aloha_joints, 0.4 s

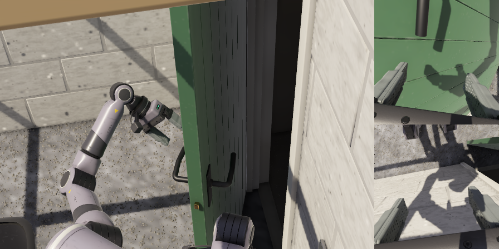R joints 147 0 -103 65 147 -104 66, 341 16 1230, 0 0 -100, 0 100 0, 94. L joints -36 62 82 81 -83 100 -140, 277 654 1011, 66 -27 -70, -66 24 -71, 87. Torso joints 328. Camera 238 -598 2405, 4 68 -73, 99 -13 -7
[-0.621, 1.078, 1.424, 1.418, -1.442, 1.744, -2.446, 0.93, 2.559, -0.001, -1.797, 1.140, 2.558, -1.807, 1.146, 1.00, 0.328]

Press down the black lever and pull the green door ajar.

[-0.622, 1.083, 1.416, 1.411, -1.452, 1.732, -2.450, 1.00, 2.559, -0.002, -1.797, 1.139, 2.558, -1.809, 1.146, 1.00, 0.328]
